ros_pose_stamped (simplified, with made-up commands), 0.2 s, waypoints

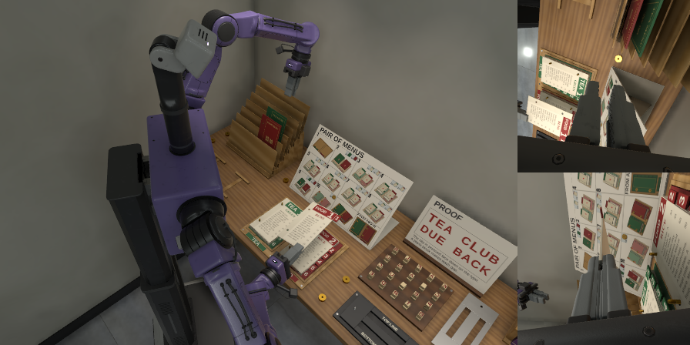R 361 -134 123, 84 53 5, 15 -13 -98, 2. L 472 366 392, -28 -17 -94, 80 50 -33, 13. Base. Camera 67 -757 1177, 17 68 -72, 97 -24 0
right_pose: {position: {x: 0.3610, y: -0.1342, z: 0.1228}, orientation: {x: -0.631, y: 0.274, z: -0.409, w: 0.600}}
right_gripper: {position: 0.0019}
left_pose: {position: {x: 0.4721, y: 0.3657, z: 0.3922}, orientation: {x: -0.478, y: -0.862, z: 0.146, w: 0.082}}
left_gripper: {position: 0.0129}
base: {forward: 0.0000, left: 0.0000, turn_left: 0.000}

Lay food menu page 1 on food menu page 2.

right_pose: {position: {x: 0.3604, y: -0.1578, z: 0.0769}, orientation: {x: -0.634, y: 0.311, z: -0.418, w: 0.571}}
right_gripper: {position: 0.0002}
left_pose: {position: {x: 0.4829, y: 0.3793, z: 0.3757}, orientation: {x: -0.471, y: -0.876, z: 0.088, w: 0.057}}
base: {forward: 0.0000, left: -0.0001, turn_left: 0.000}
